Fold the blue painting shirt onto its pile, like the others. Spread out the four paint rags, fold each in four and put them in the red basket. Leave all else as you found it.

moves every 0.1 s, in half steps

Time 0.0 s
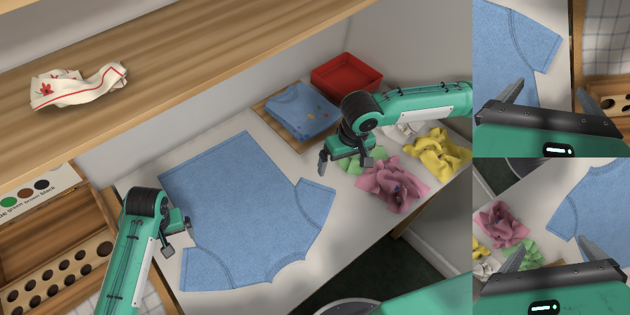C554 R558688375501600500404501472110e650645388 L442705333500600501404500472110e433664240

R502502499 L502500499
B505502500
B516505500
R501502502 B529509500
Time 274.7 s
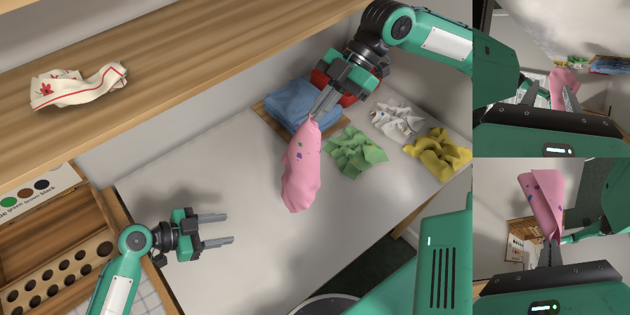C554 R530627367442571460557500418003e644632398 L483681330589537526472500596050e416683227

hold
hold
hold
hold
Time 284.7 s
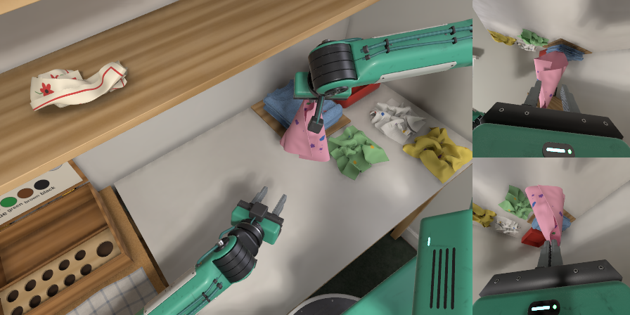C554 R537639394505585553400500510003e627593373 L512679352547528584413500549041e416687251

hold
hold
hold
hold
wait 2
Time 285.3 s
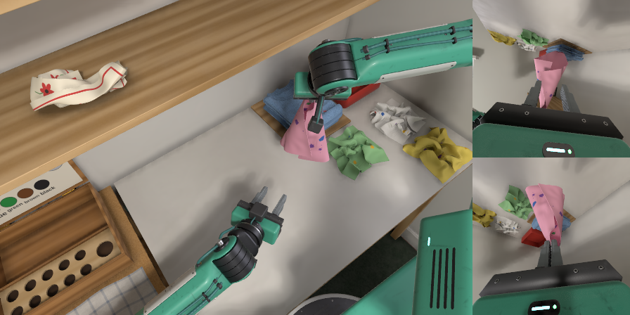C554 R537639394505585553400500510003e627593373 L512679352547528584413500549041e416687251

R504500499498506501500 L507502500
R509500499498510501500 L514502502
R513502498498516501500 L519502506
R517502496498522501500 L523502508
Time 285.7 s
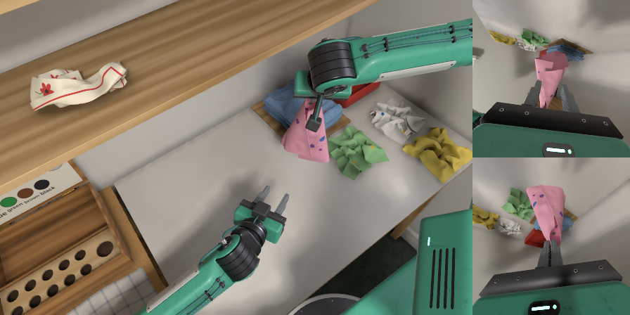C554 R538639394507585552401500514003e627592372 L514679353547528584413500549041e416688254

R518502497497526500500 L527502508501502502500
R519500496497528500500 L529502509
R519502496498528501500 L531502512
R519502496498526501500e492490489 L532502514502500499500
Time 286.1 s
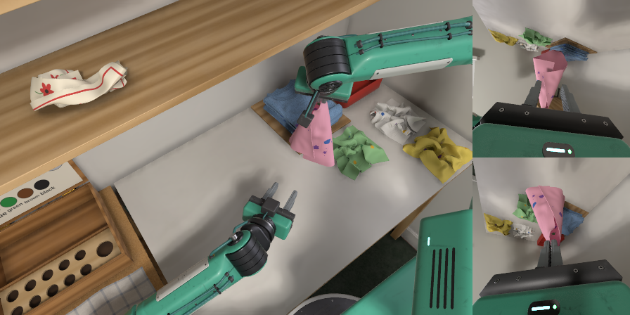C554 R541639393518586548406500535003e625591371 L520679355547528584413499549041e418691263

R519502496497526500500 L530502515502498499500
R521500495498528501500 L530502518502496499500
R522500497498528501500 L529500521502494499500
R520500498498528501500 L529500521502492499500
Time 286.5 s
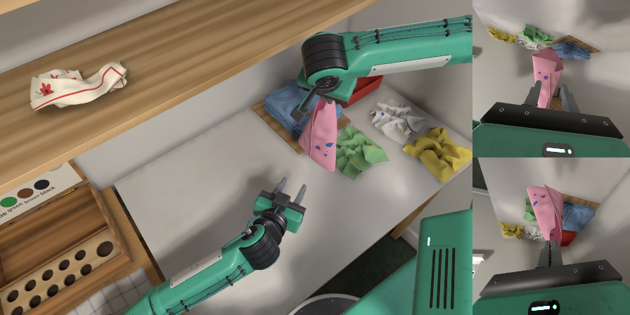C554 R545639393526587542415500553003e625590369 L526679360545527585412500547041e423695274

R519502496498528501500 L531498520503492500500
R519502496498528501500 L531498520503492500500
R520502498498528501500 L532498521502490499500
R520502498498528501500 L532498524502490499500
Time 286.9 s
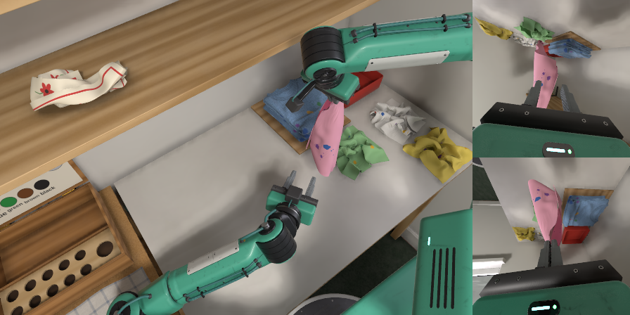C554 R549639393533588536426500568003e625589369 L532679364541525588409500542041e429699286

R519500496498526501500 L531498522503492500500e534498555
R517500496498524501500 L528498519503492500500e529496548
R514500495500518500500 L523498515e527498538
R510502497500512500500 L515498511500496500500
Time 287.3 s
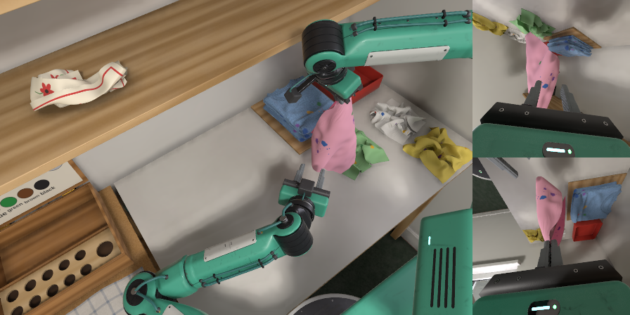C554 R553639392538588528441500581003e625589368 L538678369535524590407499536041e436700297

R506500498500506500500 L508498504
hold
hold
R500502497
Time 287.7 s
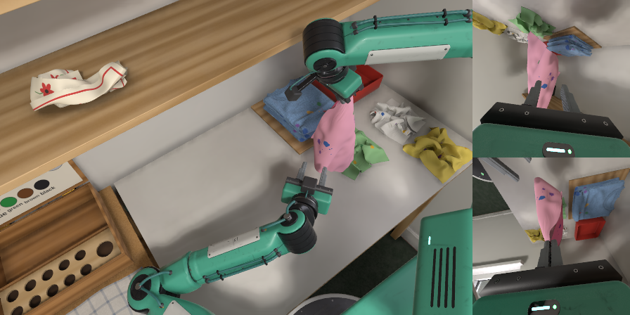C554 R553639393539588527443500582003e625589368 L539678370534524591406499535041e437700298

R500502497
hold
L500502497
L499502498
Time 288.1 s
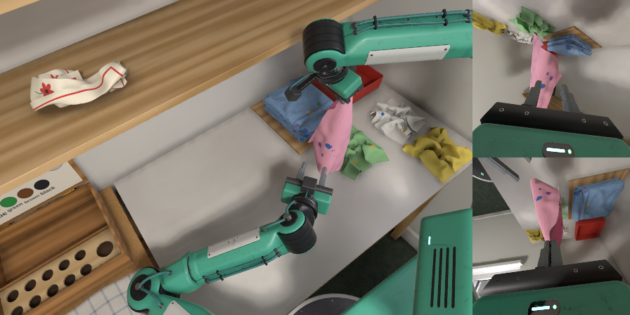C554 R553639392539588527443500582003e625589368 L539678370534524591407499535041e437700298

R500500497 L499502498
hold
hold
R500502497
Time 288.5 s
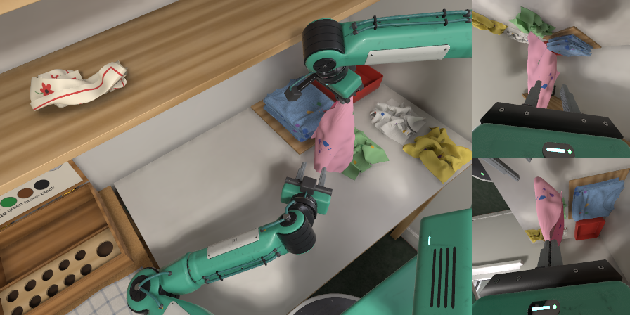C554 R553639392539588527443500582003e625589368 L539678370534524591407499536041e437700298

hold
hold
hold
hold
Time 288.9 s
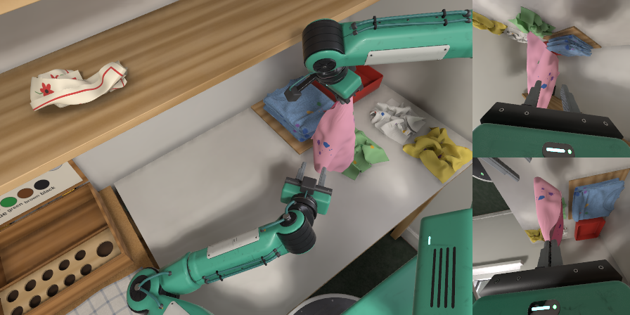C554 R553639392539588527443500582003e625589368 L539678370534524591407499535041e437700298

hold
hold
hold
hold
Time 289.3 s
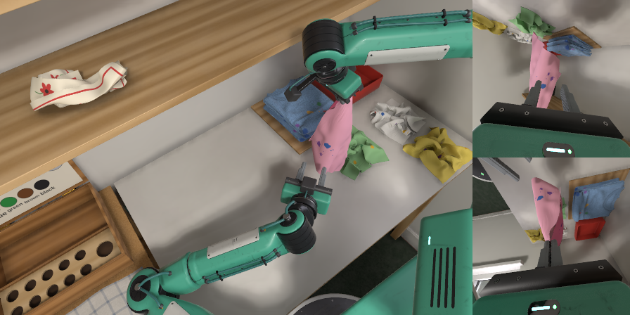C554 R553639392539588527443500582003e625589368 L539678370534524591407499536041e437700298

hold
hold
hold
hold
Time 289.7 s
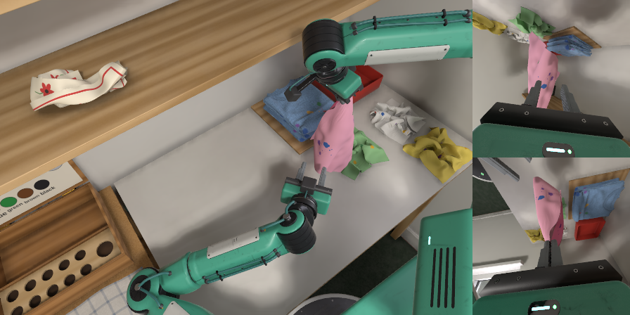C554 R553639392539588527443500582003e625589368 L539678370534524591407499536041e437700298

hold
hold
hold
hold
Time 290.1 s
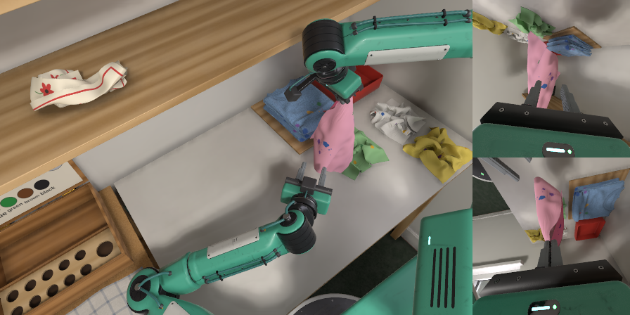C554 R553639392539588527443500582003e625589368 L539678370534524591407499536041e437700298

hold
hold
hold
hold
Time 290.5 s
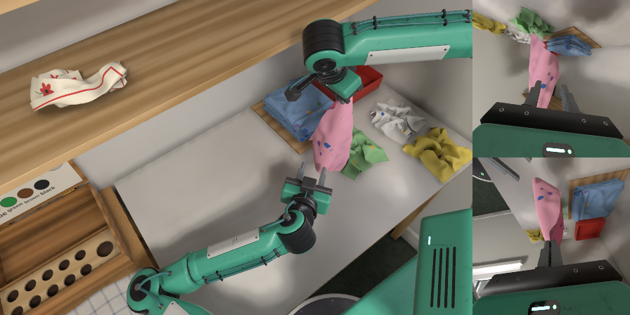C554 R553639392539588527443500582003e625589368 L539678370534524591407499536041e437700298

hold
hold
hold
hold
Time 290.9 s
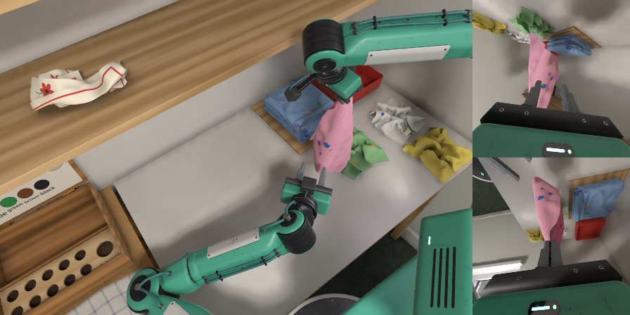C554 R553639392539588527443500582003e625589368 L539678370534524591407499536041e437700298

hold
hold
hold
hold
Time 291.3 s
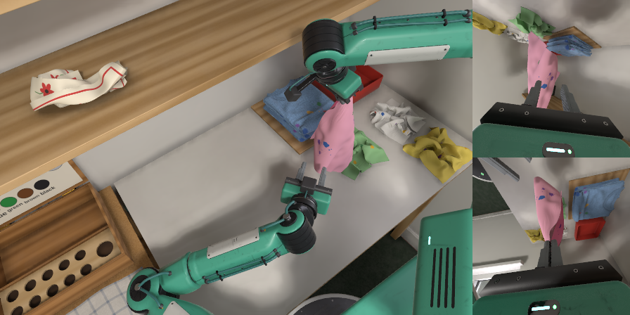C554 R553639392539588527443500582003e625589368 L539678370534524591407499536041e437700298

hold
hold
hold
hold
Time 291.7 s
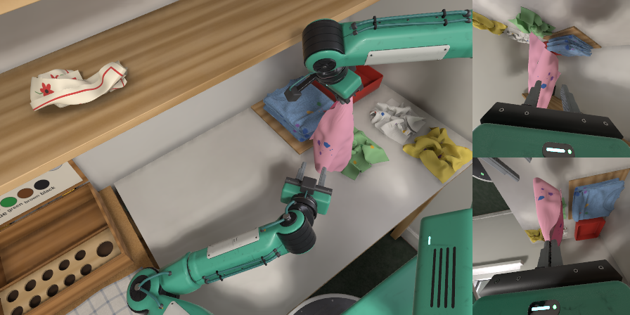C554 R553639392539588527443500582003e625589368 L539678370534524591407499536041e437700298

hold
hold
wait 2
L497504500500506500500
L495506503500512500497
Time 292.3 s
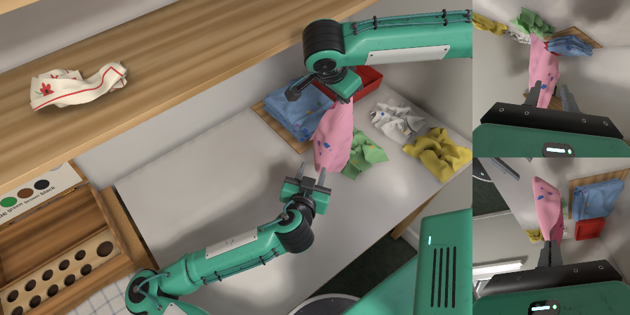C554 R553639392539588527443500582003e625589368 L539678370537524590408499538041e436700297

L489506508500518500500
L486506512500524500500
L485508518500530500500
L485508520500532500500
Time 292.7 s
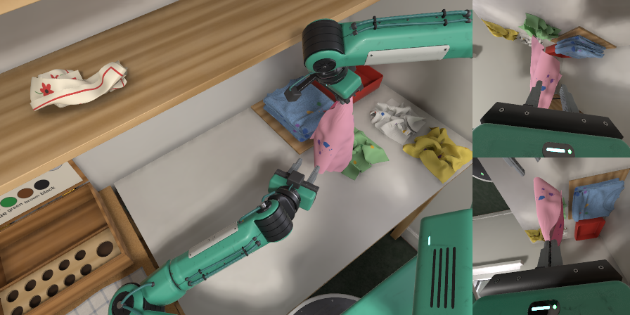C554 R553639392539588527443500582003e625589368 L536679374553525581416499555038e430696289

L485506523500534500500
L485502523500534500497
L487500524500528500500e476404487
L491500521499524498500e490410500
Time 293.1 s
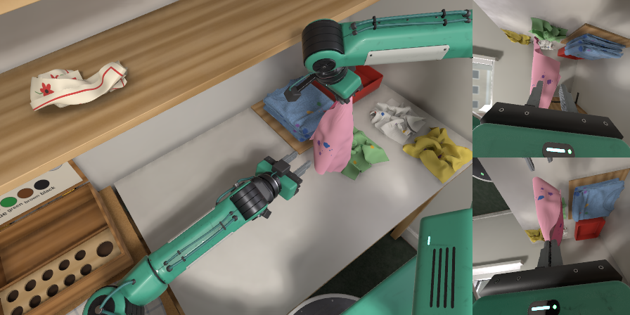C554 R553639392539588527443500582003e625589368 L533680379570525567431499572035e424681283

L492500523500522500500e497434507
L491500529500522500500e507484517
L495500531498524501500
L498500531500526500500
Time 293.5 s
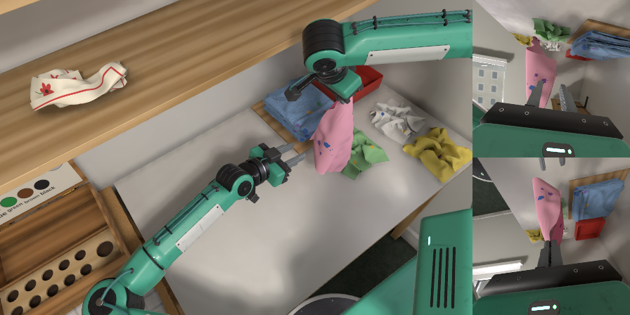C554 R553639392539588527443500582003e625589368 L531679386580525555443500582035e424677286

L498502536500528500497
L499500533500526500500
L501498526502520499500
L500500514502512499500
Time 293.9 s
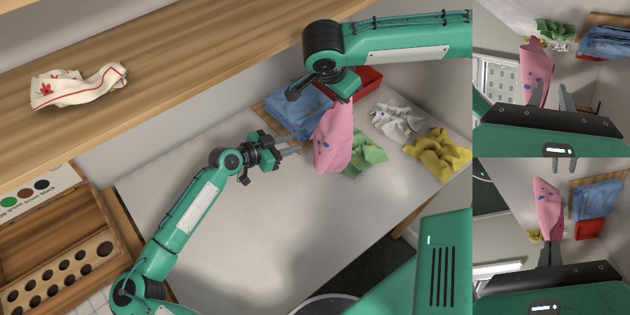C554 R553639392539588527443500582003e625589368 L530679393588524541458500591032e431690294

R500500497 L499500506
L500500500
hold
hold
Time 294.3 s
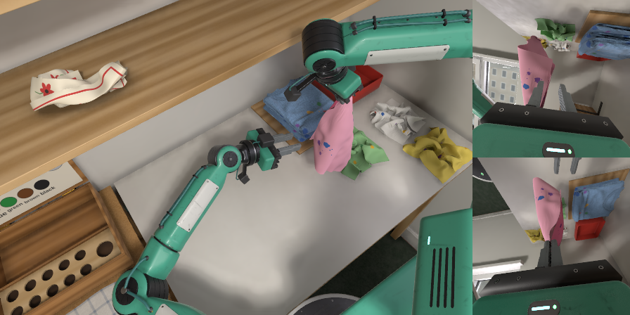C554 R553639392539588527443500582003e625589368 L530679393589524540459500591032e432691296

hold
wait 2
L507502500
L511504502
L518506505
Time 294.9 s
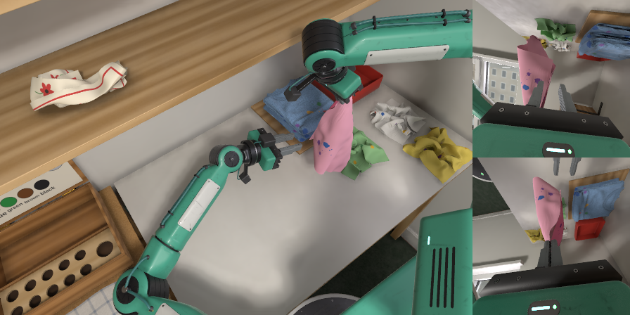C554 R553639392539588527443500582003e625589368 L531679393588524540459500591032e433691296

L523506508
L529508509
L530508511
L529508509e511490519
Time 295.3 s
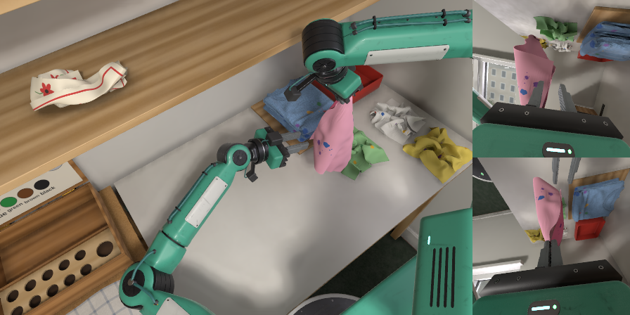C554 R553639392539588527443500582003e625589368 L536681396588524540459500591032e436692300

L529508509e511488519
L529508509e514494520
L530510511e518502522
L529510509
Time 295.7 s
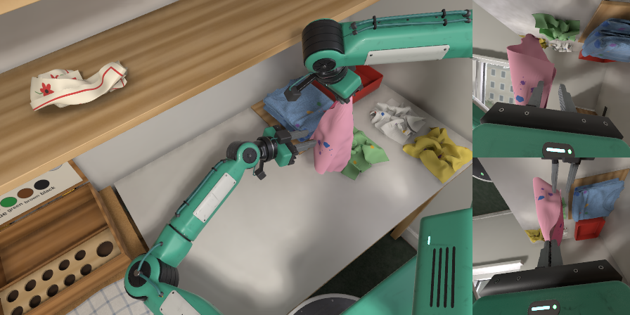C554 R553639392539588527443500582003e625589368 L542682398588524540459500591032e439690304

L526508509
L519504506
L514504502
L507504500
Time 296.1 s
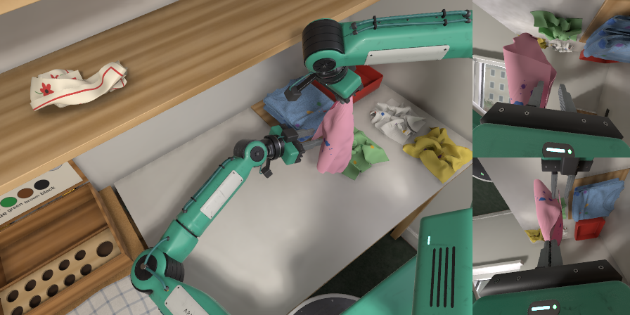C554 R553639392539588527443500582003e625589368 L546684400588524540459500591032e441691307

hold
hold
hold
hold
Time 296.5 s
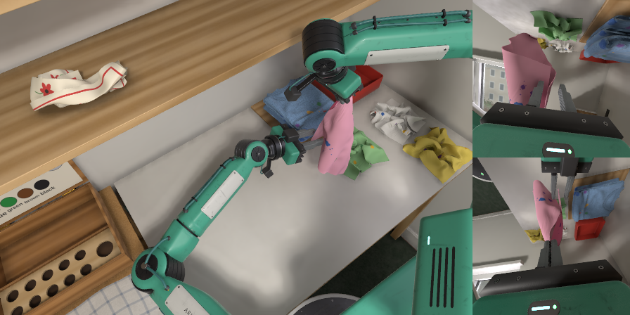C554 R553639392539588527443500582003e625589368 L547684400588524540459500591032e441691307

hold
hold
hold
hold
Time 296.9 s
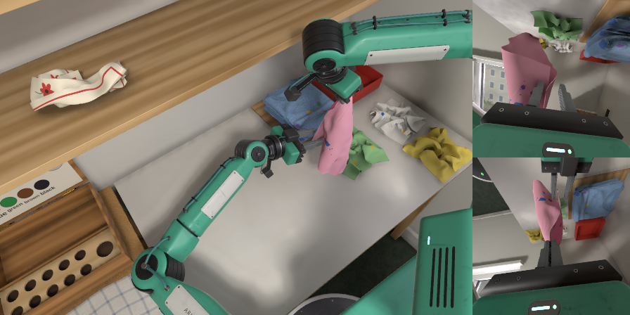C554 R553639392539588527443500582003e625589368 L547684400588524540459500591032e441691307

hold
hold
hold
hold
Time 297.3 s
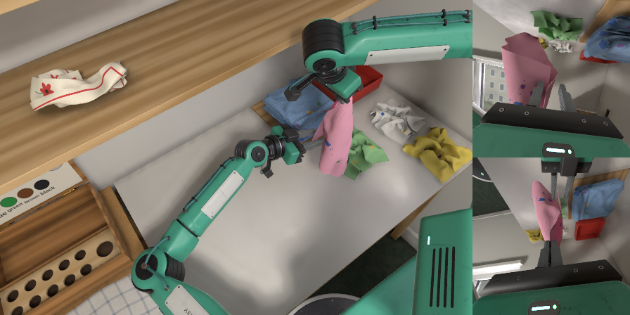C554 R553639392539588527443500582003e625589368 L547684400588524540459500591032e441691307

hold
hold
hold
hold
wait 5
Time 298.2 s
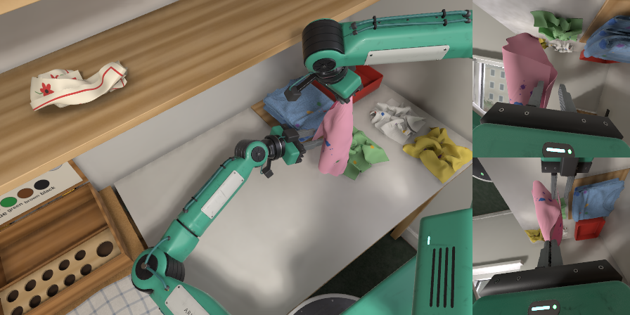C554 R553639392539588527443500582003e625589368 L547684400588524540459500591032e441691307

L502500499500500500468
hold
hold
hold
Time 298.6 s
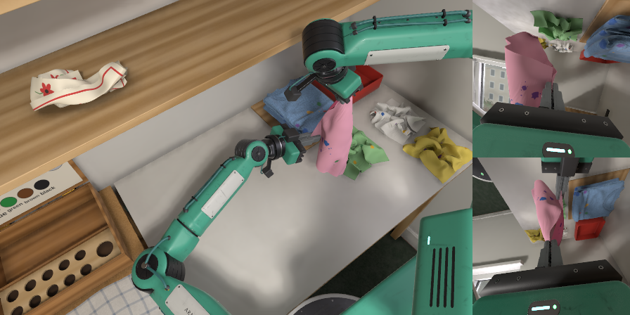C554 R553639392539588527443500582003e625589368 L547684400588524540459500591002e441691307

hold
hold
hold
hold
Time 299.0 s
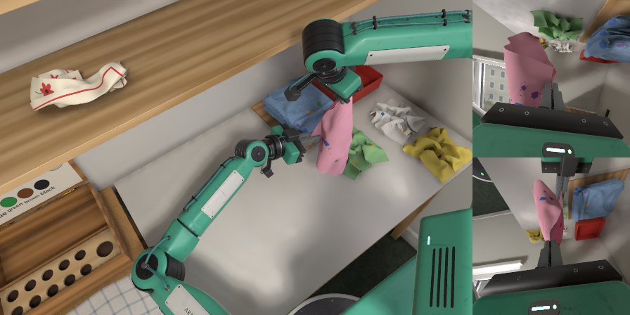C554 R553639392539588527443500582003e625589368 L547684400588524540459500591002e441691307

hold
hold
hold
hold
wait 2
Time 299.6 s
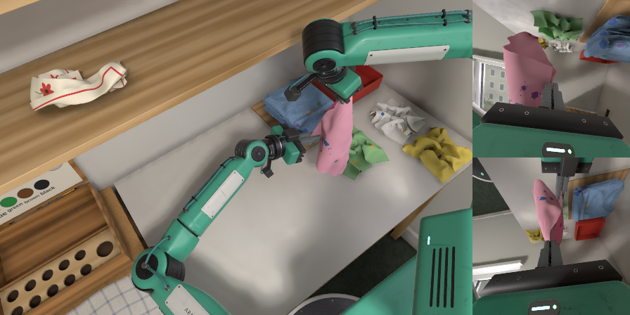C554 R553639392539588527443500582003e625589368 L547684400588524540459500591002e441691307

hold
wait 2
R500500497500496500500 L497500495500500503500
R502502496500488500500e504498499 L494498492
R502502496500480500500 L490494490498498504500
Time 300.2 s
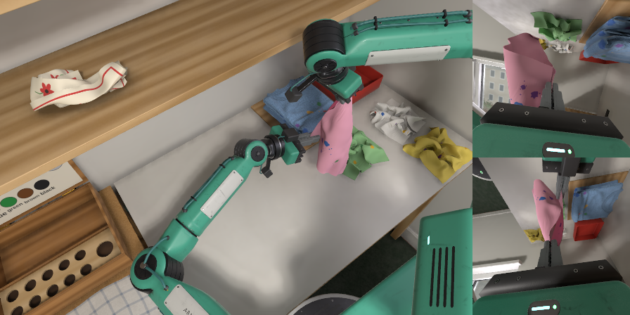C554 R553639392538588528440500580003e626589368 L546684400588525540459500591002e441690307

R501502494498474501500 L488492486497498507500
R501502494498470501500 L482490485497498507500
R501504494498466501500 L482492485497500507500
R500504493498466501500 L484492484497500507500
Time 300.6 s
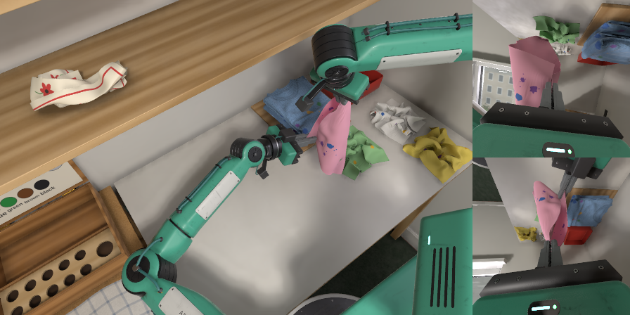C554 R553640392532589534426501568003e630590369 L543682398587529540458500591002e438685305

R498504494498466501500e522508507 L483492483496500508500
R498504494498466501500 L483492483496498508500
R498504494498466501500 L483490483497498507500
R498508494498466501500 L483492483497500507500
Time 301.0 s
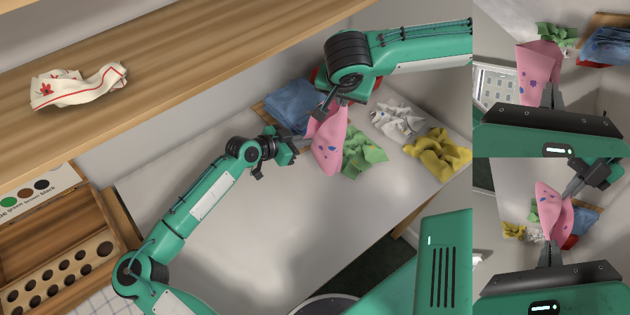C554 R553640391520589540410501544003e635592371 L539680394584536540457500590002e434680302

R497506495498466501500 L481492484496500508500e486468488
R498506494498466501500e521514509 L481492484496498508500e488468486
R498506494498466501500 L483490483497498507500e487474485
R495506493498466501500e519512513 L483490483497500507500e491480487
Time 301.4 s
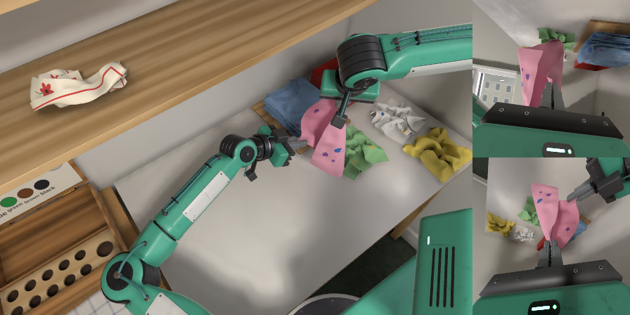C554 R552641390509590542402501520003e640596373 L535677391582541540456500590002e432674299

R494508495498466501500 L480494482496500508500
R494506495498466501500 L480492482496498508500
R495510493500464500500 L482496481496498508500
R495508493501466502500 L480492482499498508500
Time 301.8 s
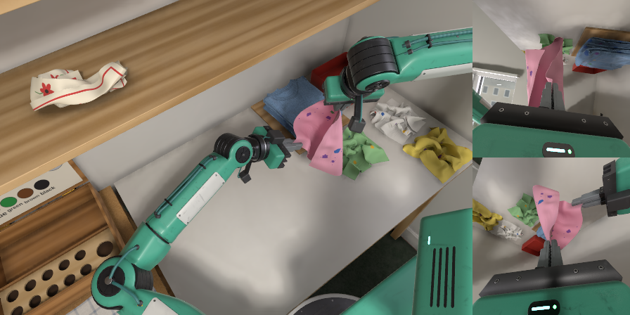C554 R551643389498591542400501494003e645600376 L531676387579547539456500590002e429670296

R492508496503466500500 L480492482500498510500
R491508494503466498500 L480492482499498513500
R491510494503466498500e510512507 L479492481499498513500
R491510494504466499500 L476492480500496510500
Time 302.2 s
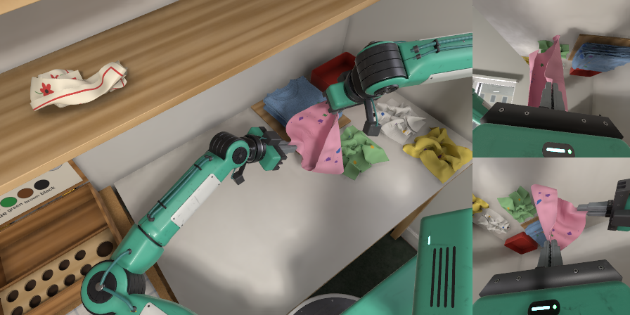C554 R549644389489590542404501472003e648604379 L527674384575553540454497589002e427665292

R490510493504466499500 L479492481500496510500
R489512491502466499500 L479494481498498511500
R487512492502466499500 L477494482499498513500e493472483
R487514492504466499500 L477494482499496513500e493468480
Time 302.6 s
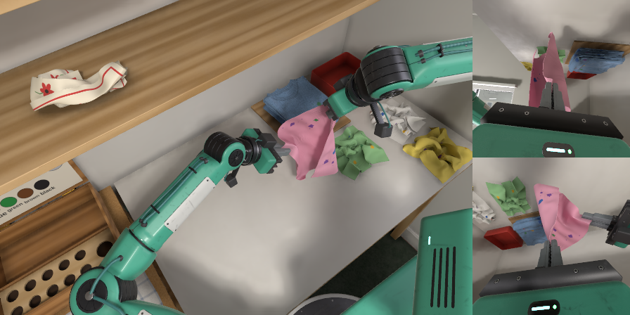C554 R546647388478589540416503446003e650607382 L522673380569560541453493588002e425660288

R489514491504466499500 L478492479500496510500e493474480
R487514489504466499500 L478494479500498510500e493480480
R487512489503466498500 L476492480499498513500e495478482
R489514491503466498500 L477496482498496511500e496482483
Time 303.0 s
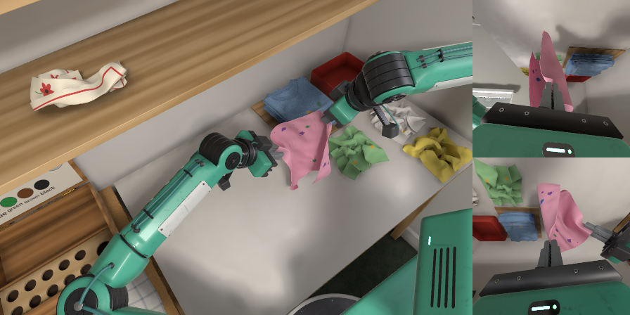C554 R543650386470588536432506427003e651612384 L517671376563565543451490587002e424655283

R487514492502466499500 L477494482498496511500e496482483
R487514492503466500500 L478496483498498511500e496480483
R490514493504466499500 L476496483501498512500e496484483
R491514494507468500500 L477496485502496513500e496484483
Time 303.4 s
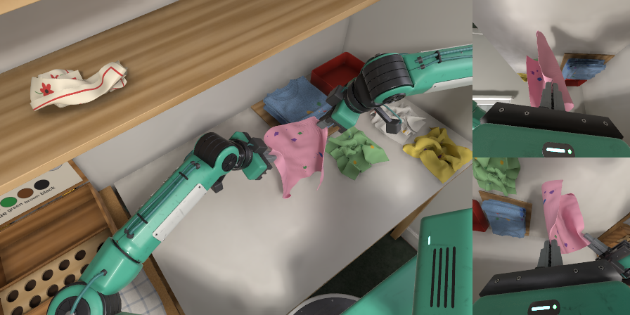C554 R541652385462588529452508412003e653616387 L511670373556570544450486586002e422651279

R488512494511468502500 L478496486503494515500e498478484
R488512496514468502500 L476498487504494517500
R487512499515470504500 L476498487504494517500
R487512502515470504500 L476496490504494517500
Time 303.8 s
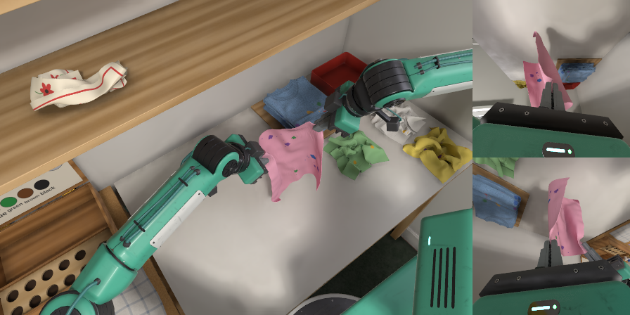C554 R538655385456585527471515405003e654620389 L507669371547574547449479583002e422647275

R485512503515470504500 L477496492504494517500
R483514504515470504500e505514507 L477496492505494518500
R483512507516470506500 L474498491505492518500
R483512507518470505500 L473498492506492515500
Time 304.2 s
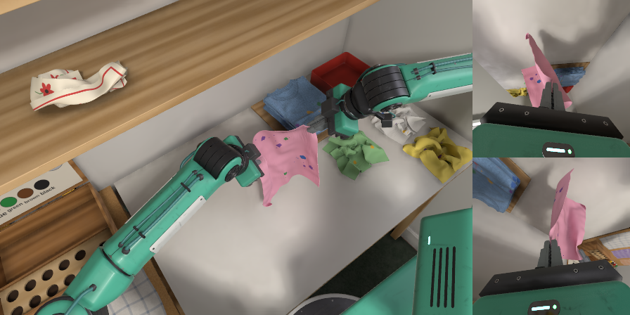C554 R534657386446580525495527404003e655624391 L501668369534578553448469580002e422643272

R481514508517470503500 L472498495504494517500
R478514511515470504500 L472498495505494518500
R479514512515470504500 L472498495505494518500
R479514512515470504500 L470498496504494517500e501484487
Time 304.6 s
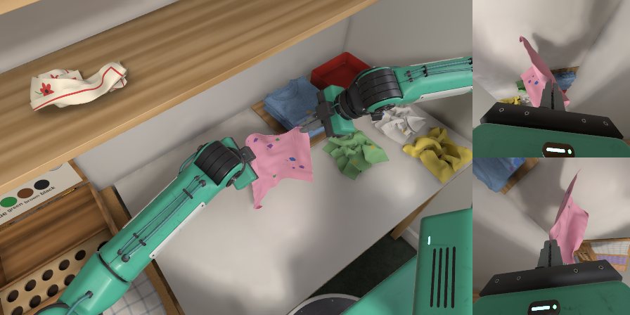C554 R530660389439576522515538409003e655630393 L495667369521579557449459576002e422640269

R476514515515470504500 L468498496504494517500e502482486
R476514517515470504500 L468500496504494517500
R474516518518470505500 L466500497507494517500
R470516524517474507500e488516511 L459502504508492519500
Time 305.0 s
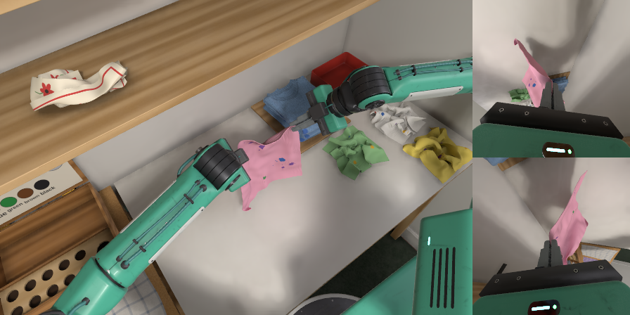C554 R525663392433573516531547418003e654635396 L489667368511579560451452573002e422637266

R463516531517478510500 L449504514509490520500
R455516544517480510500 L438506529511490522500
R449518556518480512500 L428510541511492522500
R445518561517482510500e462524519 L425510546509492520500e500504507
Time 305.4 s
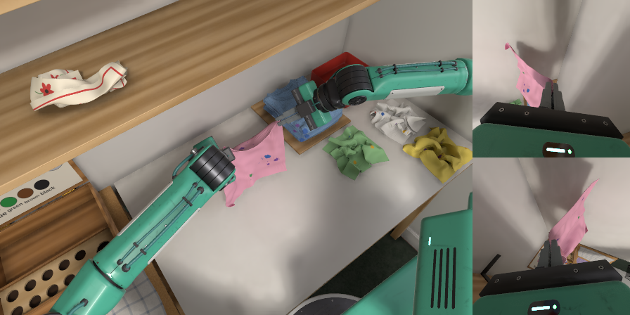C554 R515667402425565513542561432003e649640399 L475668375493575566455439565002e421638265

R447516560515482511500e461520518 L427510546508492519500e501504509
R457510547513486508500e466518514 L442508536508494514500e501504512
R471508532509492506500 L461508525505496511500
R486504515505496504500 L481502511505498507500
